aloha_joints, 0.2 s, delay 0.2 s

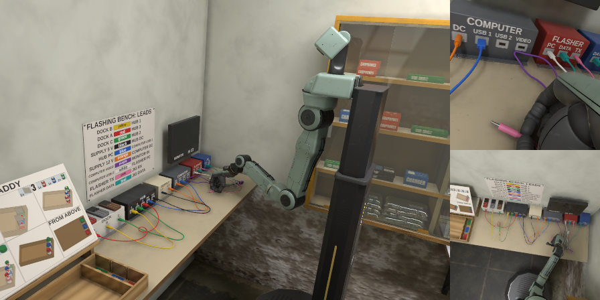R joints 17 3 107 10 -70 13, 601 -84 -3, 12 27 -95, 92 -40 0, 0, tips 23 45 128, 25 64 131, 8 52 89, -14 48 80. Torso joints 604. Base. Camera -286 1391 817, 47 -83 -31, -85 -51 7
[0.295, 0.045, 1.862, 0.175, -1.226, 0.221, 0.00, 0.023, 0.045, 0.128, 0.025, 0.064, 0.131, 0.008, 0.052, 0.089, -0.014, 0.048, 0.080, 0.604, 0.000, 0.000, 0.000]

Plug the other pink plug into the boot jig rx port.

[0.295, 0.046, 1.854, 0.175, -1.224, 0.221, 0.00, 0.022, 0.048, 0.128, 0.025, 0.061, 0.129, 0.008, 0.053, 0.088, -0.014, 0.048, 0.078, 0.603, 0.000, 0.000, 0.000]
